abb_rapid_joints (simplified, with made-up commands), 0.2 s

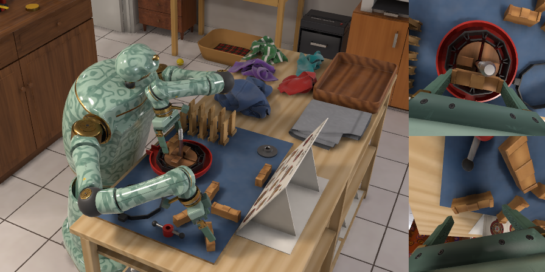R joints 98 54 -56 88 -130 105 141, 672 -319 74, 34 25 -91, -58 81 0, 110. L joints 123 1 -73 121 -134 135 70, 376 -33 114, 26 0 -96, 0 -100 0, 99. Torso joints 117. Base. Camera 1235 -1454 1297, -37 73 -57, 89 46 1
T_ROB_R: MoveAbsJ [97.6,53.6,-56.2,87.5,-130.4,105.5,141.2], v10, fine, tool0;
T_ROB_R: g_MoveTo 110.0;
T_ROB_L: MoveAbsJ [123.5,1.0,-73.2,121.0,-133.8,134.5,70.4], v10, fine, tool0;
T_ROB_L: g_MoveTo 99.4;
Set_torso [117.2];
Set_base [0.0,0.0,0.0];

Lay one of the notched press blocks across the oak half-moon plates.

T_ROB_L: MoveAbsJ [122.1,1.0,-74.5,121.8,-134.9,133.6,71.5], v80, fine, tool0;
T_ROB_L: g_MoveTo 89.6;
Set_base [0.2,0.0,0.0];
